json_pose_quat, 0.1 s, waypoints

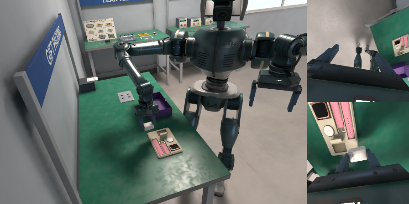R 426 -269 87, 0 0 -100, 71 -71 1, 49. L 456 229 319, 0 0 -100, 0 -100 0, 110. Base. Camera 1142 86 718, -78 -34 -53, -37 93 -6
{"right": {"position": [0.426, -0.269, 0.087], "rotation": [0.003, 0.924, 0.383, 0.001], "gripper": 0.049}, "left": {"position": [0.456, 0.229, 0.319], "rotation": [0.000, 1.000, 0.000, 0.000], "gripper": 0.110}, "base": [0.000, 0.000, 0.000]}

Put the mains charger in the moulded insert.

{"right": {"position": [0.383, -0.212, 0.086], "rotation": [0.003, 0.931, 0.365, -0.003], "gripper": 0.047}, "left": {"position": [0.456, 0.229, 0.318]}, "base": [0.000, 0.000, 0.001]}
